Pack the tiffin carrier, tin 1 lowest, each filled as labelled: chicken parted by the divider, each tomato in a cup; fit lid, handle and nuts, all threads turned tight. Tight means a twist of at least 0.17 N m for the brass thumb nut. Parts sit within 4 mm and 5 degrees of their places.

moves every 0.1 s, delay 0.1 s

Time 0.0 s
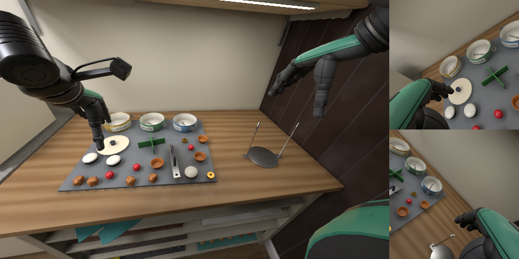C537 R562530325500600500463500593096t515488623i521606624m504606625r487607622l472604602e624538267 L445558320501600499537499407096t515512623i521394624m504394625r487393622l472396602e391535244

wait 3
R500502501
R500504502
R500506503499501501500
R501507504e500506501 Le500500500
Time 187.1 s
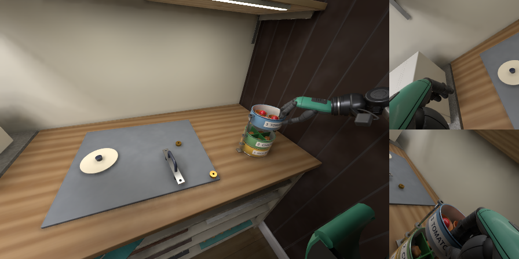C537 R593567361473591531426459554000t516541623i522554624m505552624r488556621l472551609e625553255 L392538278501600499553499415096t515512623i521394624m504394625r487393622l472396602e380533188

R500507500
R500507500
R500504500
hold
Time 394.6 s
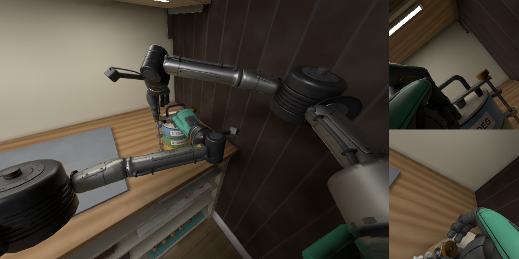C537 R469565362500600500472500596029t515525624i524569625m507569625r491540565l478539559e558524316 L493576358464571560537570439000t522456580i517449625m506456574r490460566l477461559e443554274

R500500500500472500500l501500501e517505499
R500500500500470500500
R500500501500475500500
R500501501499486501500
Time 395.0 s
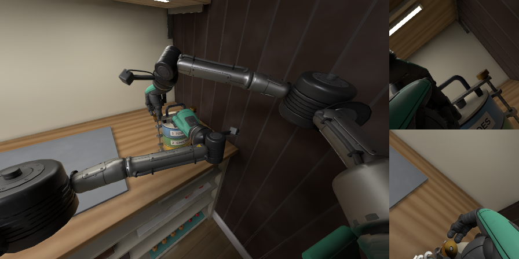C537 R469566362501600501435500576029t515525624i524569625m507569625r491540566l479539560e565527316 L493576358464571560537570439000t522456580i517449625m506456574r490460566l477461559e443554274

hold
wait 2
Rt500502500i499498500m500497500
Rt500504500i499496500m500496500
Rm500496500
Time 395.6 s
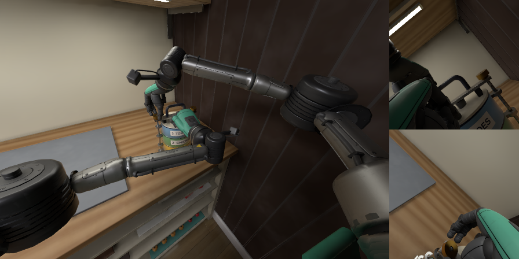C537 R469566362500600500432500574029t515525624i524569625m507569625r491540566l479539560e565528316 L493576358464571560537570439000t522456580i517449625m506456574r490460566l477461559e443554274

Rt500498500i500497500m500496500 Li499499500
Ri500497500m500496500
Ri500497500m500495500
Ri500496500m500501500
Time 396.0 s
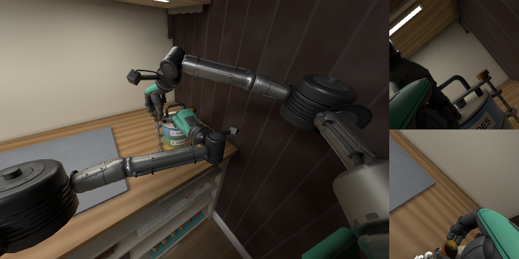C537 R469566362500600500432500574024t515524624i524564625m507564625r491540566l479539560e565528316 L493576358464571560537570439000t522456580i517449625m506456574r490460566l477461559e443554274

hold
Rt501508499i500498499m499495498r500500499l500500499
Rt502522494i498491496m499488495r500500497l500500498
Rt504534487i497485494m499482492l500500497
Rt503525491i498488496m500486494r500500497
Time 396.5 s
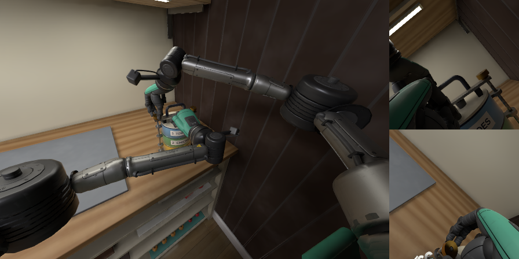C537 R469566362500600500432500574020t515527624i523562624m506562625r491540565l479539558e565528316 L493576358464571560537570439000t522456580i517449625m506456574r490460566l477461559e443554274

Rt502523493r500500497l501500497
hold
Rt502523492r499500497l501501498
Rr499500497l500500498
hold
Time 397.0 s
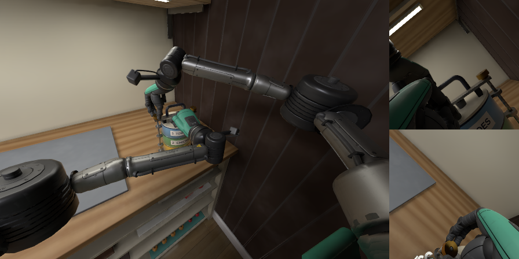C537 R469566362500600500432500574019t515528624i523561625m507562625r491540561l479539555e565528316 L493576358464571560537570439000t522456580i517449625m506456574r490460566l477461559e443554274

R500500500500503499500r500501497l500500498
R500500500500507499500
R500500501500513500500
R501500501500518500500t502523492r500501499l500501499
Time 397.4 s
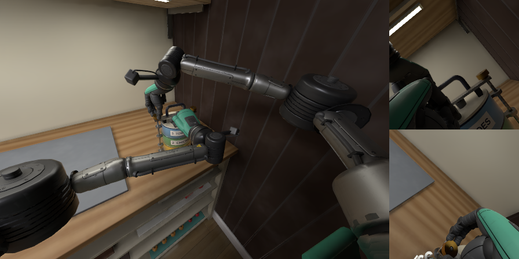C537 R469566362501600500436500577019t515528624i524561625m507562625r490540558l479540553e565528316 L493576358464571560537570439000t522456580i517449625m506456574r490460566l477461559e443554274

R501500501500522500500t504527490i498488496m498484493e490491500
R501500501500524500500t506530488i498487495m498482492r500501499
R501500501500525500500t508534486i497486494m498480490r500501499l500501499
R502500501500522500500t510533486
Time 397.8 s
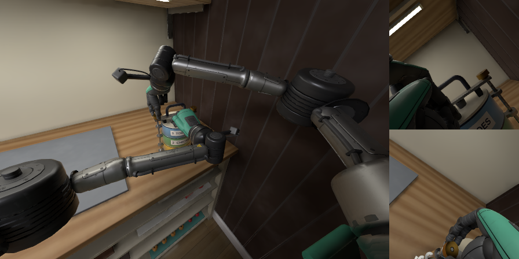C537 R469565362500600500459500591018t510528623i524560624m507563625r490541557l478541552e561525316 L493576358464571560537570439000t522456580i517449625m506456574r490460566l477461559e444554274

R502500501500514499500t512533486m498479490r499501499
Rt514533486i497487495r499501499
hold
R502500501500501500500t516533486m496478489r500501500
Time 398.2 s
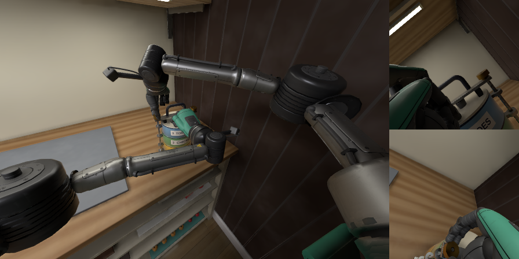C537 R469566362500600500478500597017t507529623i524559624m509563625r490542556l478541551e558524316 L493576358464571561537570439000t522456580i517450625m506456574r490460566l477461559e444554274

R502500501
Rt517532487
Rt508516496i498493498m497490496
Rt499500500i500499500m499500500
Rt499499500i500501500m499501500
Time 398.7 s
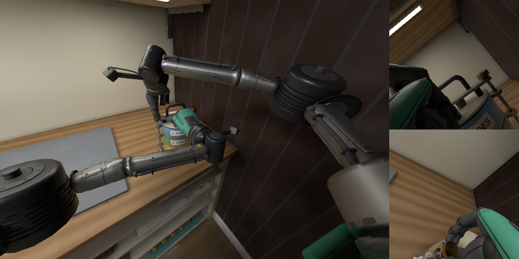C537 R469565362500600500478500598018t508528623i525560625m510563625r490543556l478542551e557524316 L493576358464571560537570439000t522456580i517450625m506456574r490460566l477461559e443554274

Rt500499500i500502500m500501500
Rt501498500i499503500m500501500
Rt501497500i500503500m500502500
Rt504496500i499506500m499505499r500499502l500499501
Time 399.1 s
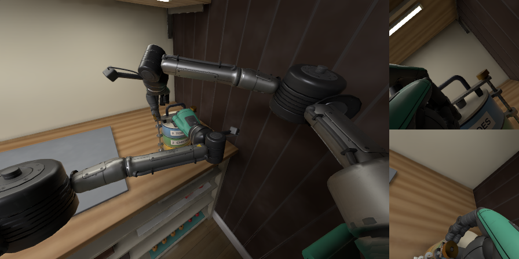C537 R469565362500600500479500598023t507526623i525563625m510566626r490543556l478542551e557524316 L493576358464571560537570439000t522456580i517449625m506456574r490460566l477461559e443554274

Rt505498501m498504500r500497504l501498505
Rt506500501m497502500r500498504l500499504
Ri499502501r500499503l500499503
Rr500500506l500500502
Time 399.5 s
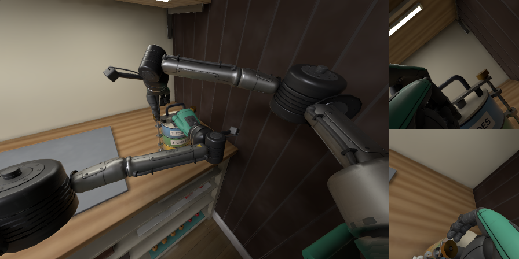C537 R469566362500600500479500598031t512524624i524568625m508570625r490541559l478540554e557524316 L493576358464571560537570439000t522456580i517449625m506456574r490460566l477461559e443554274

Rt501500500
Rt501500500l501500502
Rr500500502
Rl500500502
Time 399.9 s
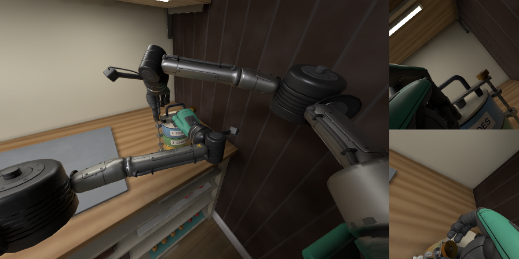C537 R469565362500600500479500598030t514524624i524569626m507570625r490541566l479540557e557524316 L493576358464571560537570439000t522456580i517449625m506456574r490460566l477461559e443554274

R500498500l500500502
R502489501
R507481504500498500500
R521480513500491500500
R537486522500483500500e539501495
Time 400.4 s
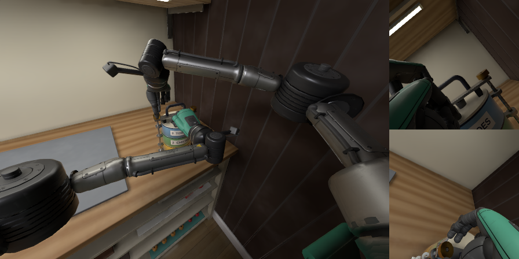C537 R470562363500600500478500597030t515524624i524569626m507570625r490540566l478540559e558523316 L493576358464571560537570439000t522456580i517449625m506456574r490460566l477461559e443554274

R551495530499478500500e547507493
R556501532499476501500e547512491
R553504531500478501500e539514491
R546503527501480501500e529512492
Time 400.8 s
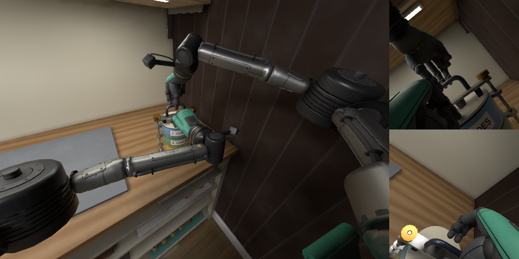C537 R488559373500600500453500588030t515524624i524569626m507570625r490540566l478540559e574525314 L493576358464571560536570439000t522456580i517449625m506456574r490460566l477461559e443554274

R534502520500485500500
R522501514500490500500
R511502507
hold
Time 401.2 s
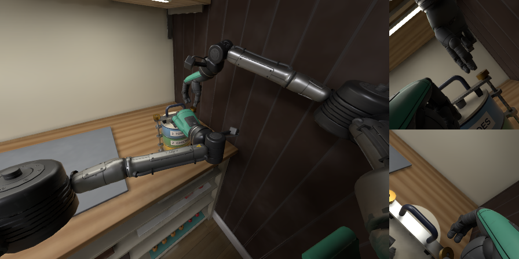C537 R503560381499600500435500576030t515524624i524569626m507570625r490540566l478540559e583529311 L493576358464571560536570439000t522456580i517449625m506456574r490460566l477461559e443554274

hold
R499501500
R500508500
R500514499500499499500 Li500500499
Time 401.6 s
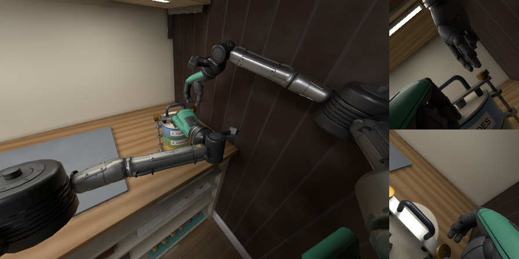C537 R504561382499600500434499575030t515524624i524569626m507570625r490540566l478540559e584529311 L493576358464571560537570439000t522456580i517449625m506456574r490460566l477461559e443554274

R501516500
R500513500
hold
R500503500
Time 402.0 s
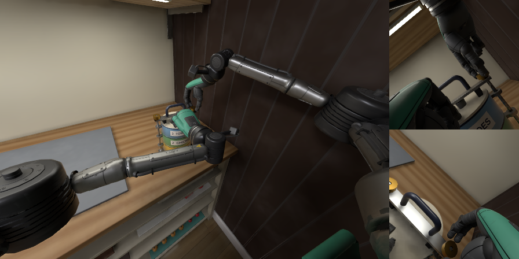C537 R504566382500600500433500575030t515524624i524569626m507570625r490540566l478540559e584531311 L493576358464571560537570439000t522456580i517450625m506456574r490460566l477461559e443554274

hold
Li500499500
hold
Rt500504500i500494500m499494500
R500500501
Ri500494500m500494500
Rt500499500i500493499m500494499
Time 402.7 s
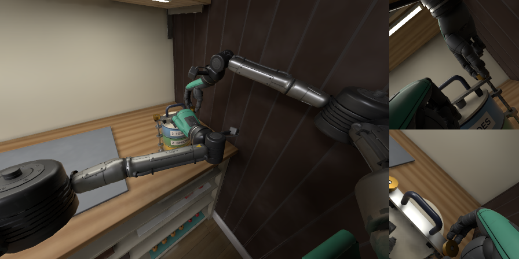C537 R504566382500600500433500575023t515526624i524565626m506565626r490540566l478540559e584531311 L493576358464571560537570439000t522456580i517450625m506456574r490460566l477461559e443554274

Rt501506499i499495499m500496499
Rt502521493i498489496m499491495r500500497l501500498
R501500500500502500500t504535486i497484493m499485492
R501500500500505501500t504537484i497482493m499484492r500500497l501501497
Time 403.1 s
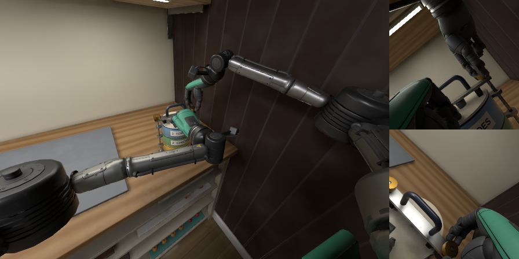C537 R504566382500600500433500575021t515527624i524562626m506563625r490540566l478540559e584531311 L493576358464571560537570439000t522456580i517450625m506456574r490460566l477461559e443554274

R500499501500509501500i497481492m500483492r500500497
R500499501500515500500r500500497l500500498
R500499501500519500500t507535484r500500497l500500498
R500499501500522500500i497482493r500500497l500500498e496492501
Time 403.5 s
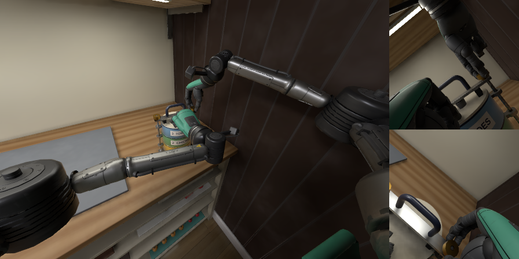C537 R504566382500600500446500584019t512529624i524561625m508563625r490540561l479540555e584531311 L493576358464571560537570439000t522456580i517450625m506456574r490460566l477461559e443554274

R501499501500522500500
R501499501500520499500m497481491r500501497l500501498 Li499499500
R501499501500515499500
R502499501500508500500t512535484i496485494m497480490l500501498
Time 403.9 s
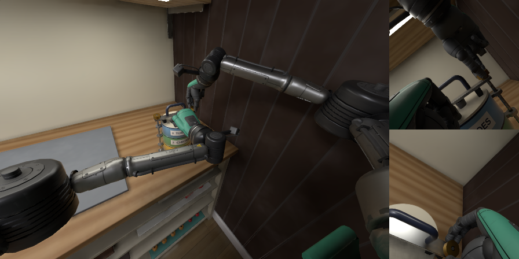C537 R504566381500600500470500596017t509530623i525559624m508564625r490541558l478541553e582528312 L493575358464571561537570439000t522456580i517450625m506456574r490460566l477461559e444554274

hold
Rt515535484r500501499
hold
Rt512527490i497489496m497484493
Rt504510498i499496499m499494498
Rt500499500i500501500m500501500r500499501
Rt500499500i500501500
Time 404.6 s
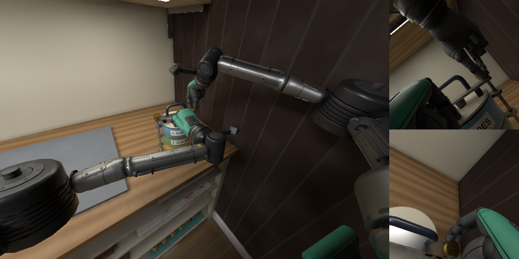C537 R504566381499600501474499597018t508529623i525559625m508565626r490542557l478542551e582528312 L493576358464571561537570439000t522456580i517450625m506456574r490460566l477461559e444554274

Rt501498500i500502500m500501500
Rt501498500i500502500m500502500
Rt502495500i500507500m500505500r500500501l500499501
Rt504497501i499508500m499504500r500500503l500500503
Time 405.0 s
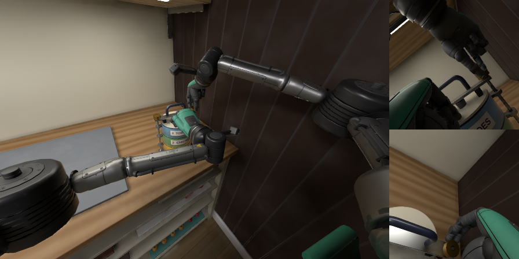C537 R504566381499600500474499597023t508527623i526562625m509568626r490541557l478542551e582528312 L493576358464571560537570439000t522456580i517450625m506456574r490460566l477461559e443554274

R501500501t505498501i498509500m498501500r500499504l500499503
Ri498503500l501497504
Rt503500500i499500500r499501504l501498504
Rr500500504
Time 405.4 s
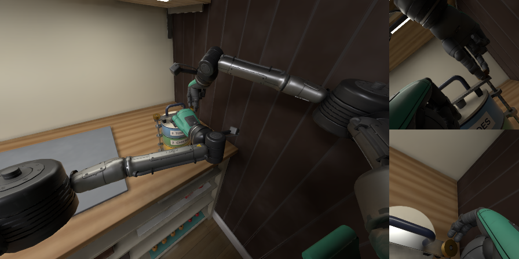C537 R504565382499600500475499597032t513524624i524571625m507570626r491540561l478540555e582528312 L493576358464571560537570439000t522456580i517449625m506456574r490460566l477461559e443554274

Rr500501503l500500502
Rr500500502l500500502
Rr500500502
hold
R500495501 L499499500
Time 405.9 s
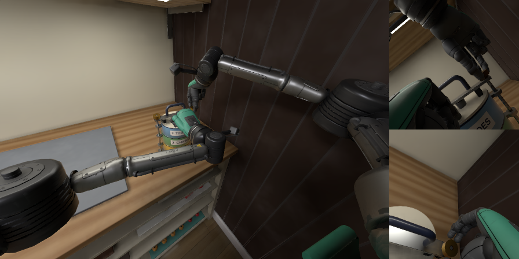C537 R504565382499600500475500597031t515524624i524569625m507570626r490540566l479539559e582528312 L493576358464571560537570439000t522456580i517449625m506456574r490460566l477461559e443554274

R500487500 L499492500
R500474500 L498483498
R499464499 L497475493i500498500
R499456499 L493474482i500498501
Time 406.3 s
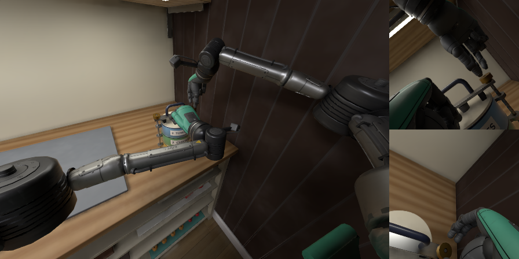C537 R504559381499600500475500597031t515524624i524569625m507570626r490540566l479539559e581527311 L493571357464571560537570439000t522456580i517452624m506456574r490460566l477461559e443553274

R499451499e490479500 L487478469i500498501e477492497
R500455500 L484483461i500499500e472494495
R499464499 L483486460e472495494
R500480499 L486489466e479497495
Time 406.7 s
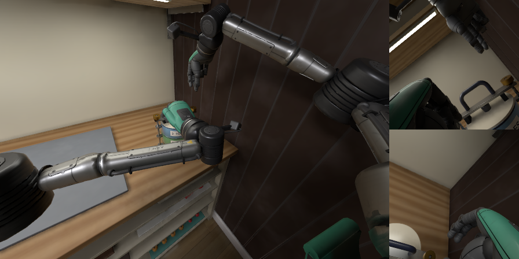C537 R504541382499600500474500597031t515524624i524569625m507570626r490540566l479539559e578520311 L488563346464571560536570439000t522456580i517452625m506456574r490460566l477461559e435550273

R500491500 L490491475i500501500
L495495485i500503499
L498498493i500501500
hold
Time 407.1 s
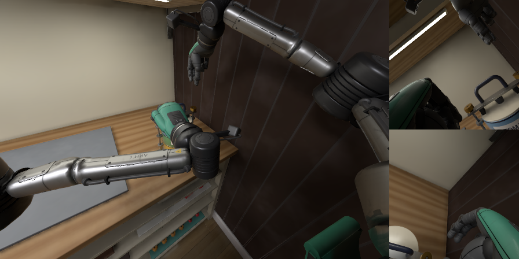C537 R504538381499600500474500597031t515524624i524569625m507570626r490540566l479539559e576518311 L484560336464571560536570439000t522456580i517454624m506456574r490460566l477461559e428549272

Li500498501
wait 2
Lt499499508i499491502m500500504r500501501
Lt498507527i499476504m499497520r500502513l501502506
Lt495530542i501455503m498477542r499493537l501499527
Lt494554534i502449498m498446545r497456553l497475546
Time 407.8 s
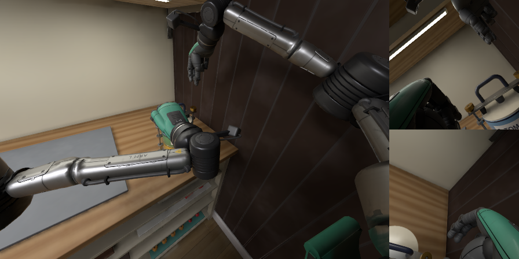C537 R504538381499600500474500597031t515524624i524569625m507570626r490540566l479539559e576518311 L484560336464571560536570439000t521456590i517446626m506457581r490461570l478462560e428549272

Lt496549517i504462496m499447530r497439542l492441539
Lt498529501m500463509r499447518l492440518
Lt500511498i502494498m500482500l497458496
Li501497499r500486498l502486494
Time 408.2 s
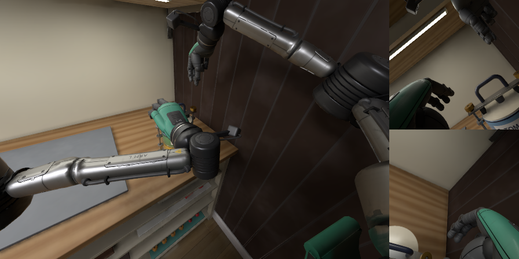C537 R504538381499600500474500597031t515524624i524569625m507570626r490540566l479539559e576518311 L484560336464571560536570439093t515508624i520397625m504403626r487407624l471413609e428549272

Ll502493496
Lm500498500
hold
hold
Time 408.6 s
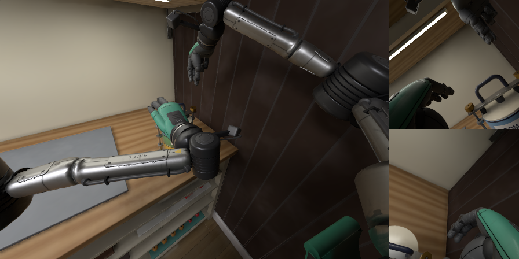C537 R504538381499600500474500597031t515524624i524569625m507570626r490540566l479539559e576518311 L484560336464571560536570439096t515512623i521396625m504394625r487393622l473398604e428549272

hold
hold
hold
hold
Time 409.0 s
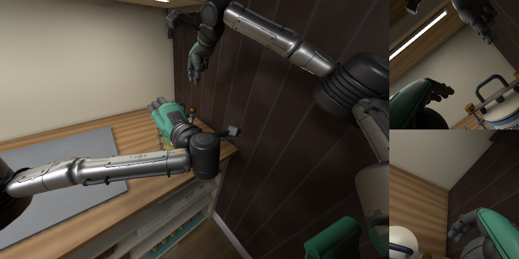C537 R504538381499600500474500597031t515524624i524569625m507570626r490540566l479539559e576518311 L484560336464571560536570439096t515512623i521396625m504394625r487393622l472397603e428549272

hold
hold
hold
hold
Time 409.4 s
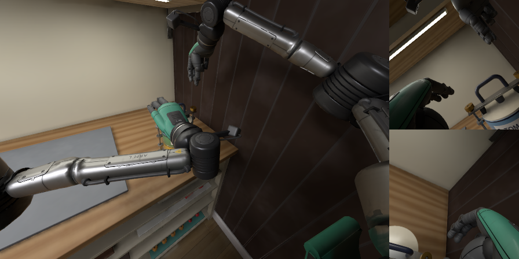C537 R504538381499600500474500597031t515524624i524569625m507570626r490540566l479539559e576518311 L484560336464571560536570439096t515512623i521396625m504394625r487393622l472397603e428549272

done
